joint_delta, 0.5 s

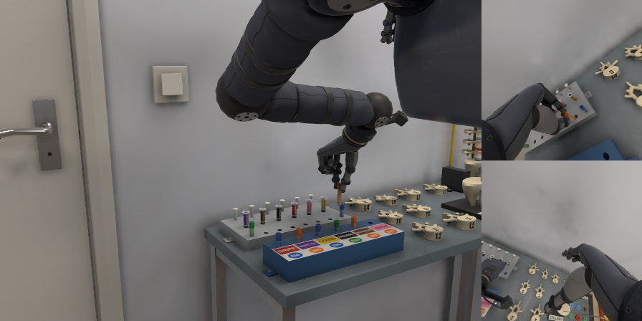R joints 91 50 -63 113 69 -97 57, 530 -205 438, 0 0 -100, 100 0 0, 96, tips 15 -12 123, 21 106 124, 4 106 125, -13 107 122, -28 104 102. L joints 62 6 -93 86 22 -86 96, 536 -58 93, 6 1 -100, -98 -17 -6, 1, tips 15 -34 125, 16 -56 126, 6 -44 68, -10 -41 60, -21 -40 55. Torso joints 750. Camera -328 466 367, 93 -30 -21, -31 -95 -2

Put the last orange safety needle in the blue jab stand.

R500499500500500500500500 L461446467551468411570499t501493498i501506498m500500500r500500500l501500500
